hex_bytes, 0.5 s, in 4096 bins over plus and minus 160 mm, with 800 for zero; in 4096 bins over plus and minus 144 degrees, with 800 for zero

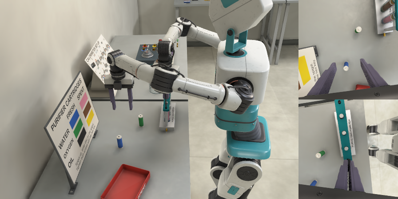R 37 787 1218, 0 100 0, 93 0 -38, 4. L -177 790 1146, 0 100 0, 99 0 -11, 70. Base. Camera 995, -3 55 83, 100 6 0

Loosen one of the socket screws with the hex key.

7CF7BD7F180080049AFFF800800800800800800734800800800
